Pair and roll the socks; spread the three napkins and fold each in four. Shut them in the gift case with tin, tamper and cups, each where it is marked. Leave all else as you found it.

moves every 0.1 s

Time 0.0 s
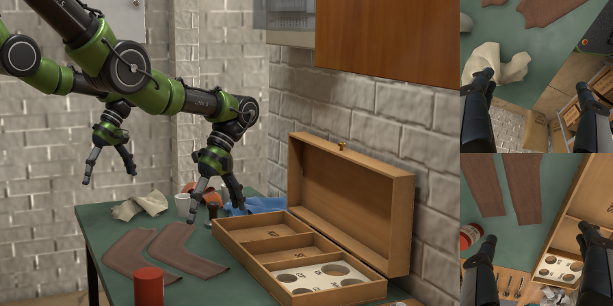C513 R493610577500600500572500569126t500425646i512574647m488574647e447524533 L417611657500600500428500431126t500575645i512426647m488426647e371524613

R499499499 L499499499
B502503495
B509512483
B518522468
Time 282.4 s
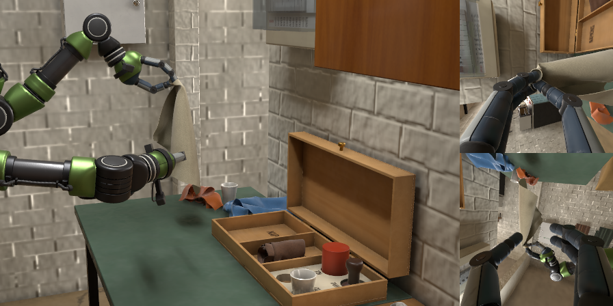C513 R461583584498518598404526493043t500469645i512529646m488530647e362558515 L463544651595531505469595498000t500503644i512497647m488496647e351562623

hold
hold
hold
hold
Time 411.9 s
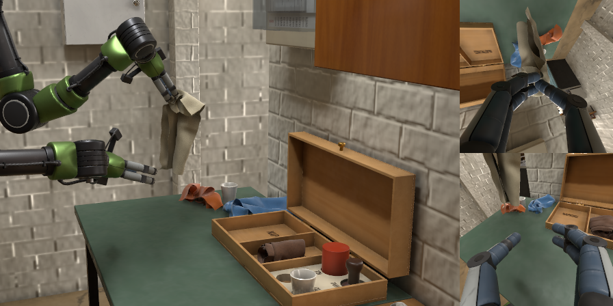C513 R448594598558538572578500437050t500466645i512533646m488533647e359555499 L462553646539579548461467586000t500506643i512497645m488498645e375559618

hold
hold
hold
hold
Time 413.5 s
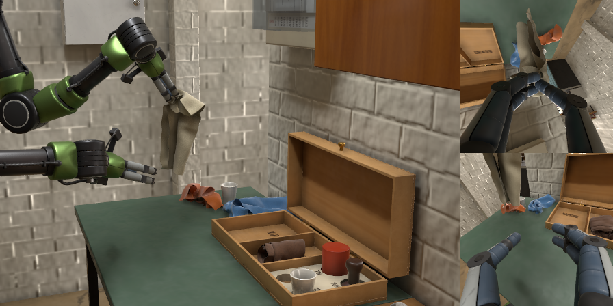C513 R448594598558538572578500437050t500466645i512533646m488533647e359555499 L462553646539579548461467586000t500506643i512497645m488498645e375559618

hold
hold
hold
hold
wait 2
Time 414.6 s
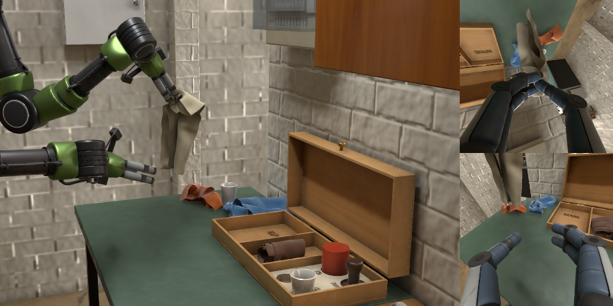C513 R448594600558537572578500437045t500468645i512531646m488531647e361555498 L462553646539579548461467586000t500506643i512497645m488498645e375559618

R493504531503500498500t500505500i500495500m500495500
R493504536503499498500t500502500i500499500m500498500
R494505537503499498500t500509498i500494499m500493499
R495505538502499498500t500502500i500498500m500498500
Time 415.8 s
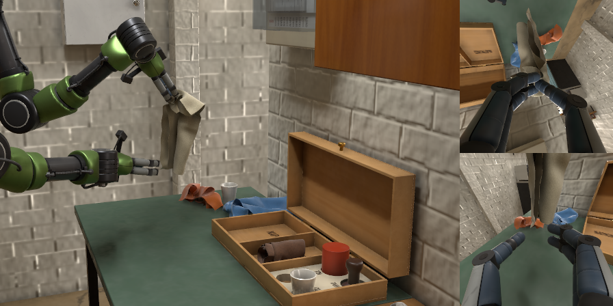C513 R447599638558523578580500440036t500473645i512526647m488526647e385562512 L462553646539579548461467586000t500506643i512497645m488498645e375559618

R503503524
R502501515
hold
hold
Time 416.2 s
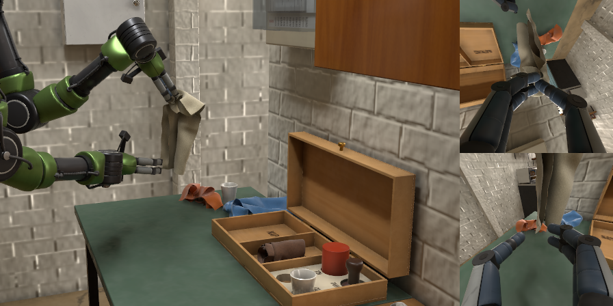C513 R448600644558521579581500441036t500473645i512526647m488526647e388562517 L462553646539579548461467586000t500506643i512497645m488498645e375559618

hold
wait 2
R501500502
R504501505
R507501509
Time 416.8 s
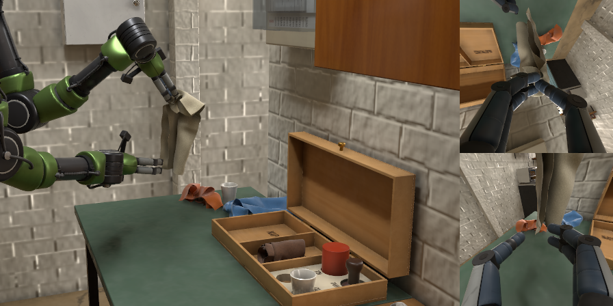C513 R448600644558521579581500441036t500473645i512526647m488526647e389562518 L462553646539579548461467586000t500506643i512497645m488498645e375559618

R510502512
R512501514
R512502514
R511501512
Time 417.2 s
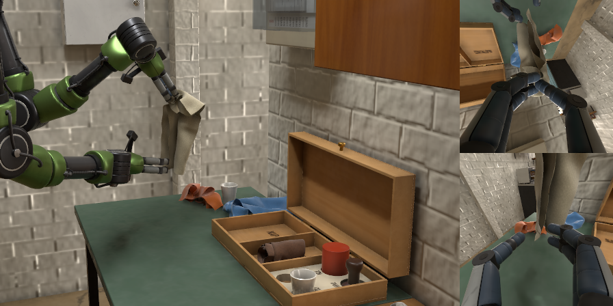C513 R452600649558521579581500441036t500473645i512526647m488526647e392562524 L462553646539579548461467586000t500506643i512497645m488498645e375559618

R508501509
R504501505
R501500503
hold
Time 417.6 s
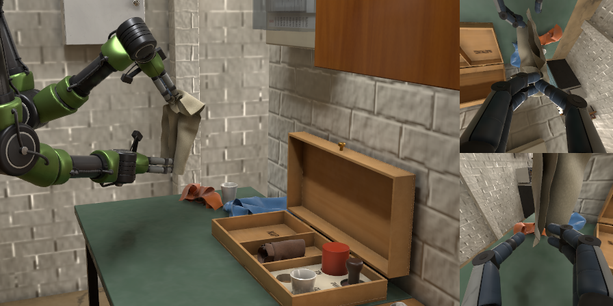C513 R454601651558521579581500441036t500473645i512526647m488526647e394562527 L462553646539579548461467586000t500506643i512497645m488498645e375559618

hold
hold
Rt500504500i500496500m500495500
Rt500505500i500495500
Rt500505500i500495500m500495500
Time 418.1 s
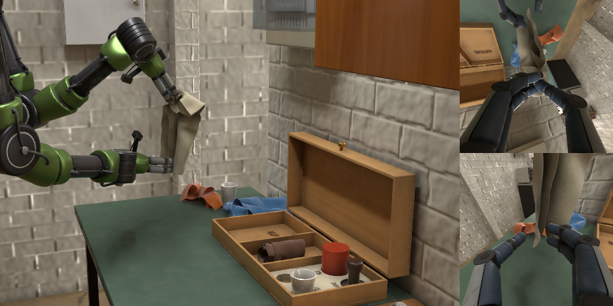C513 R454601651558521579581500441030t500476645i512523647m488523647e394562527 L462553646539579548461467586000t500506643i512497645m488498645e375559618

Rt500505500i500495500m500494500
Rt500505500i500495500m500495500
Rt500505500i500495500m500494500
Rt500505500i500495500m500494500
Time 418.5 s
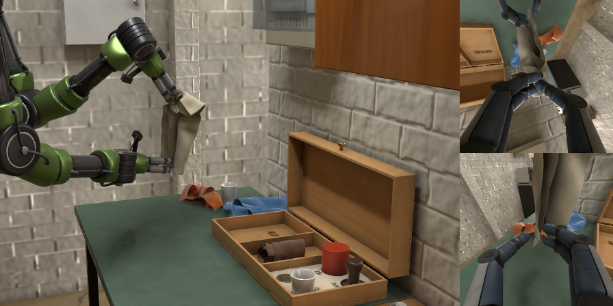C513 R454601651558521579581500441019t500481645i512518647m488517647e394562527 L462553646539579548461467586000t500506643i512497645m488498645e375559618

Rt500505500i500495500m500494500
Rt500505500i500495500m500494500
Rt500505500i500495500m500494500
Rt500505500i500495500m500494500
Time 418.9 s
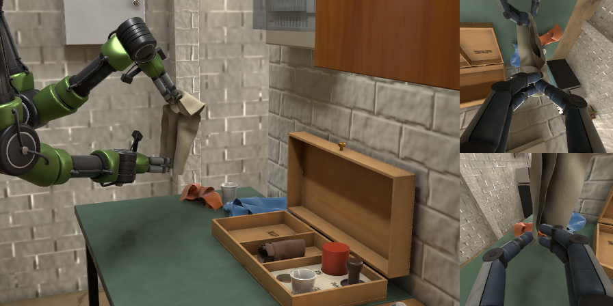C513 R454601651558521579581500441007t500487645i512512647m488510647e394562527 L462553646539579548461467586000t500506643i512497645m488498645e375559618

Rt500505500i500495500m500494500
Rt500505500i500495500m500494500
Rt500505500i500495500m500494500
Rt500505500i500494500m500494499
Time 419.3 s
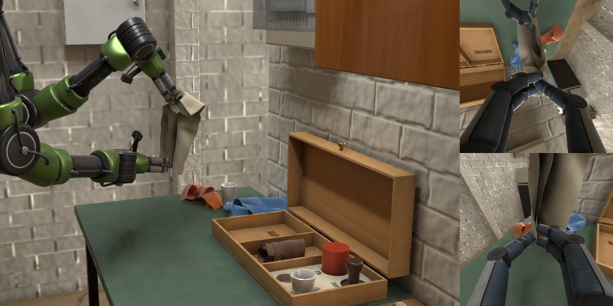C513 R454601651558521579581500441000t500491646i512508647m488505648e394562527 L462553646539579548461467586000t500506643i512497645m488498645e375559618

Ri500493499
Rt500503499i500495499m500496498
Rt500512494i500491495m500488495
Rt500521489i500484492m500482491
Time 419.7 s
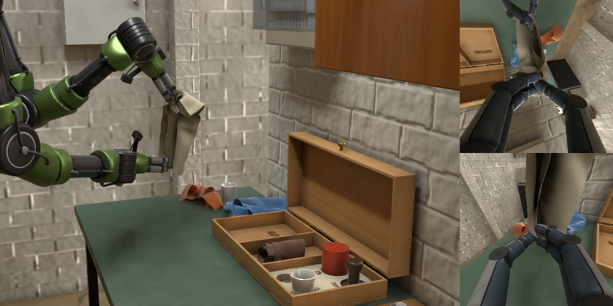C513 R454601651558521579581500441000t500492647i512505648m488504648e394562527 L462553646539579548461467586000t500506643i512497645m488498645e375559618

Rt500527484i500480489m500477488
hold
Rt500525485
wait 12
R502496493499499499500 L497499501498500497500t500486492i500512494m500512493
R505493486498499498500 L495500503497499494500t500500499i500496499m500496499
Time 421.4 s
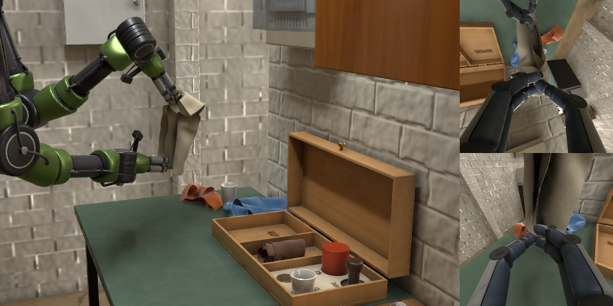C513 R455601650558522579581499441000t500494646i512505647m488502647e394562526 L462553646540579547460469586000t500507643i512497645m488498645e374559618

R510488475497499496500 L492500506494498490500t500518502i500479501m500479501
R513484468495498494500 L490501509492498487500t500523503i500474502m500473501
R514481464494498493500 L488501510490497484500t500524503i500476502m500477501
R515479463492497491500 L487503511488497483500t500513501i500487500
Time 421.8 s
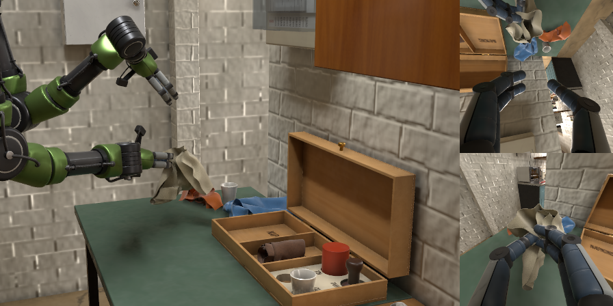C513 R459595640557522579582491443000t500494646i512504647m488502647e390562520 L459553649551576541454484587039t500529646i512473647m488473646e368560620

R515477464491497489500 L486503512487495483500t500505500i500495500
R514475464490496488500 L485504513485495483500
R513474466490496487500 L485505513484494484500
R513473467489496486500 L484506513484494484500
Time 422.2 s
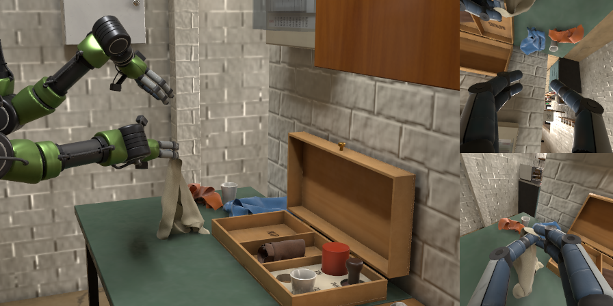C513 R464587628556523579582473450000t500494646i512504647m488502647e386562515 L455555653563571531448509585044t500531645i512470647m488470646e359562622

R512474469489496486500 L484507511483494484500
R511474472489495486500 L485507509483494484500
R509476475490495486500 L486507505482493485500
R508479478490496487500 L488507502482493487500
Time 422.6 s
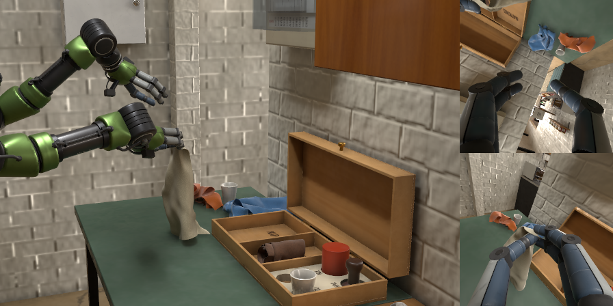C513 R468579619555524580579454459000t500495645i512504647m488502647e383562514 L451557656573564522446535577044t500531645i512470647m488470646e348562622

R507481481492497489500 L489508499480493490500
R507483483493497490500 L490508498479493492500
R507484485493497491500 L491509497478493494500
R506484486493497491500 L491509496478494494500
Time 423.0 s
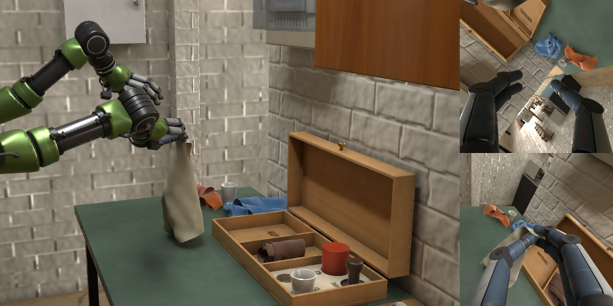C513 R470573613555525580574442467000t500495645i512504647m488502647e382562514 L448560655578561513445557560044t500531645i512470647m488470646e343562621

R505484487494497491500 L491509496477494495500
R505486487494497491500 L490510496477494495500
R505486488494497491500 L491510495477493495500
R505487489494497492500 L491511495477493495500
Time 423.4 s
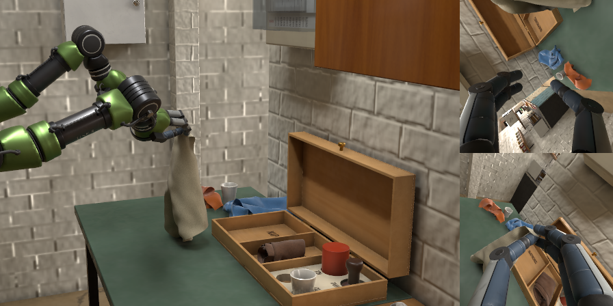C513 R472568609555525580569432474000t500495645i512504647m488502647e383562515 L445564654581558503445574538044t500531645i512470647m488470646e340562619

R505487489494497491500 L492511494477494495500
R504488490493497491500 L491511494477494495500
R503487491493497491500 L492511494478494494500
R504488491494498492500 L491512494478493494500
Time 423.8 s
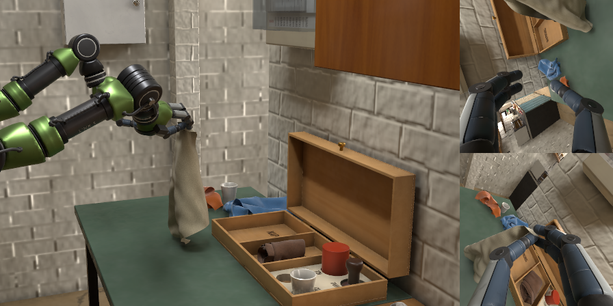C513 R474564606554526580562424482000t500495645i512504647m488502647e384562516 L443568652585553494448585513044t500531645i512470647m488470646e337561616

R504488491494498491500 L492513494477493495500
R504488491494497491500 L492512494477493495500
R504488492494497491500 L493512494477494495500
R503488492494497492500 L493512494477494495500
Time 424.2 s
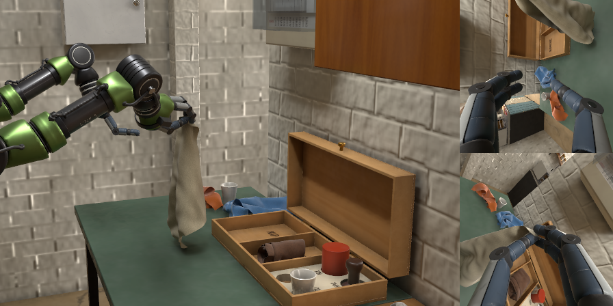C513 R476561603554526580555417489000t500495645i512504647m488502647e385562517 L441572650588545488453587486044t500531645i512470647m488470646e334560611

R503489492494497492500 L493513493477494496500
R503488492494497492500 L493512493477494498500
R503489493494498492500 L494512492477494500500
R503488493494498492500 L495512492477495502500
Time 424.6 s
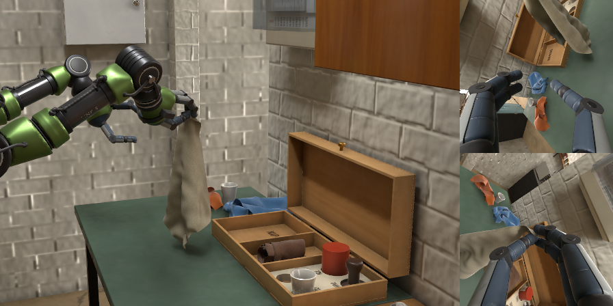C513 R477557601554526580547412497000t500495645i512504647m488502647e386562517 L439576647590540483457581459044t500531645i512470647m488470646e333560608

R503488493495498492500 L495513491477495503500
R503489493495498492500 L496514490476495503500
R503489493495497492500 L496514489476495503500
R503489493495497492500 L496514488476495502500
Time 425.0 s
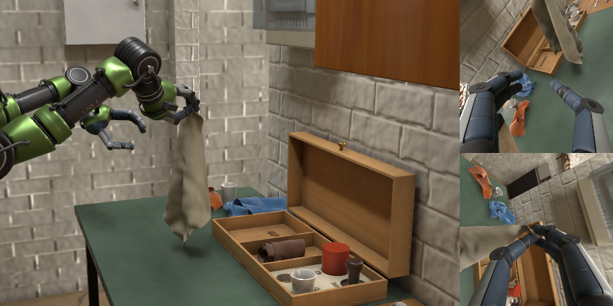C513 R479553598554526580539408504000t500495645i512504647m488502647e387562518 L438581644590537478458564436044t500531645i512470647m488470646e334560607

R502489494495497492500 L497513487476496502500
R502490494495498492500 L497514486477495502500
R502489494495498492500 L498514486477495503500
R503490494495498492500 L498514485477495503500
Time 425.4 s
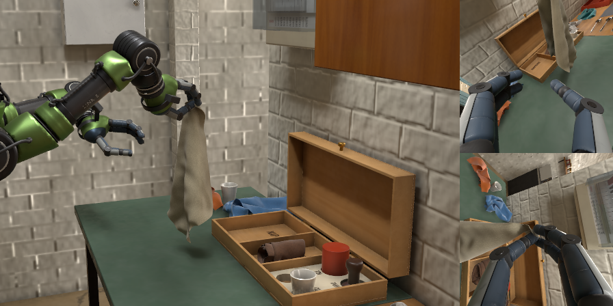C513 R480550596554526580530405510000t500495645i512504647m488502647e389562519 L437586639591533473460543419044t500531645i512470647m488470646e334559606

R502490495495498492500 L498514485476496503500
R502490495495498492500 L498515484476495502500
R502490496494497492500 L499515484476495502500
R502491496495497492500 L499515484477495502500
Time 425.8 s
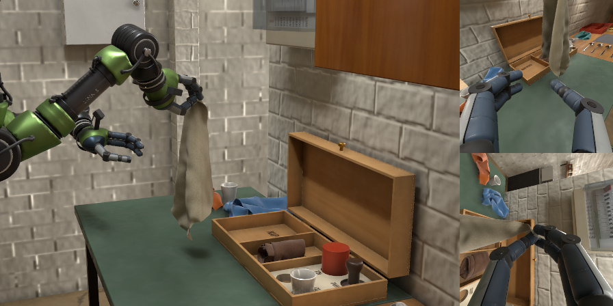C513 R481547595554526580521404517000t500495645i512504647m488502647e390562519 L437591634591528470465517408044t500531645i512470647m488470646e334559605

R501492497495498493500 L499513486480496502500
R501494497497499495500 L499510489485497502500
R500496498498499497500 L499506493491498501500
hold
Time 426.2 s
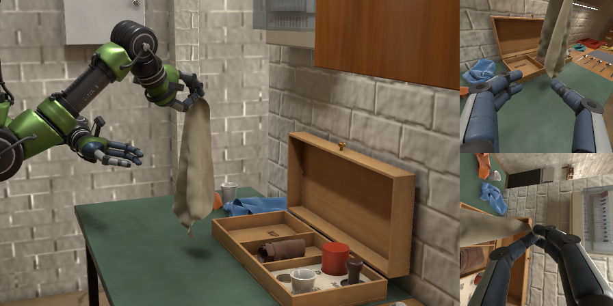C513 R481545594554526580515403521000t500495645i512504647m488502647e391562520 L437594630592525469468501405044t500531645i512470647m488470646e333559605

hold
hold
hold
hold
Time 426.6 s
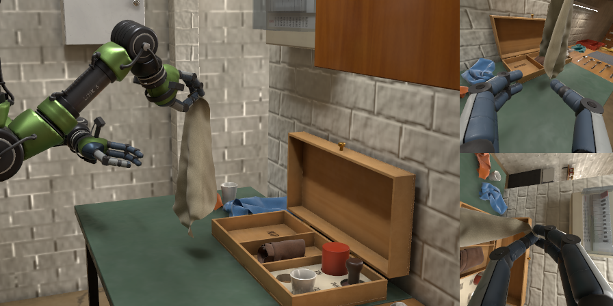C513 R482545594554526580515403521000t500495645i512504647m488502647e391562520 L437594630592524469468500405044t500531645i512470647m488470646e333559605

hold
R498498499
hold
hold
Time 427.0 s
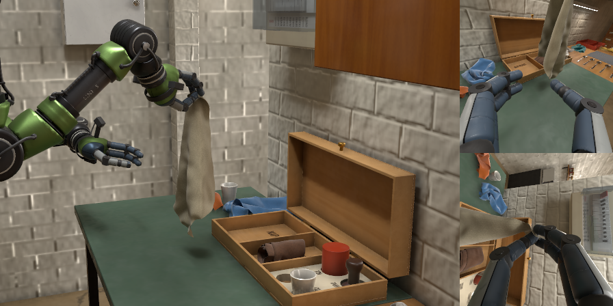C513 R481545594554526580515403521000t500495645i512504647m488502647e391562520 L437594630592524469468500405044t500531645i512470647m488470646e333559605

hold
hold
hold
hold
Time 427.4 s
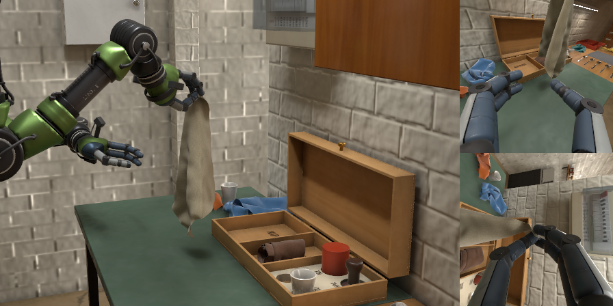C513 R481545594554526580515403521000t500495645i512504647m488502647e391562520 L437594630592524469468500405044t500531645i512470647m488470646e333559605

hold
hold
hold
hold
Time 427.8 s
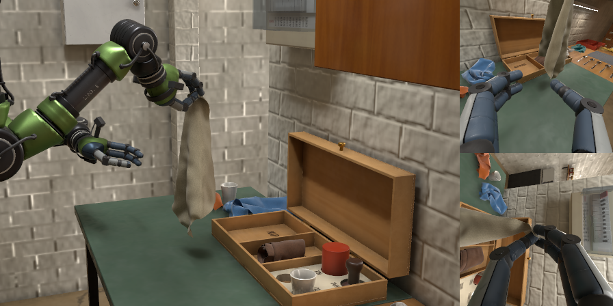C513 R481545594554526580515403521000t500495645i512504647m488502647e391562520 L437594630592524469468500405044t500531645i512470647m488470646e333559605

hold
hold
hold
hold
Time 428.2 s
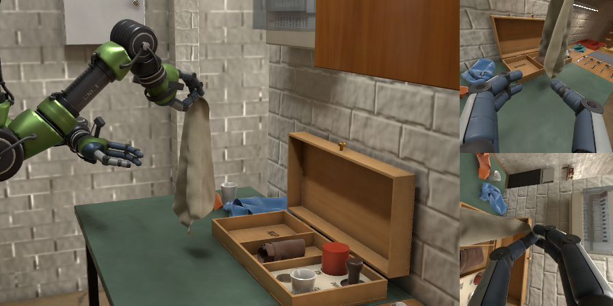C513 R481545594554526580515403521000t500495645i512504647m488502647e391562520 L437594630592524469468500405044t500531645i512470647m488470646e333559605

hold
hold
hold
hold
R499499498500499500500 L504500499500502499500t500496500i500504500m500504500
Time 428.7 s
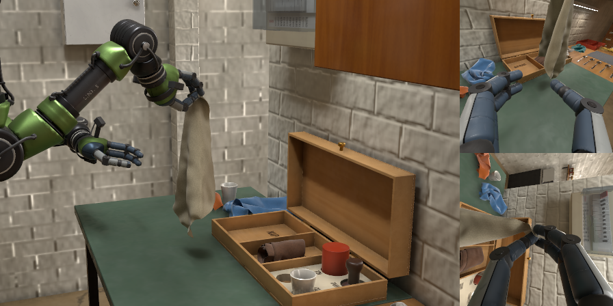C513 R481545594554526580515403521000t500495645i512504647m488502647e391562520 L437594630592524469468500405044t500531645i512470647m488470646e333559605

R499498496500497500500 L509501499499503499500t500495500i500505500
R499497493500494500500 L517502499499505498500t500498500i500501500m500501500
R499496491500492499500 L523504498499507498500t500494499i500505499m500504499
R499495490500491499500 L527504496499508497500t500498500i500502500m500502500
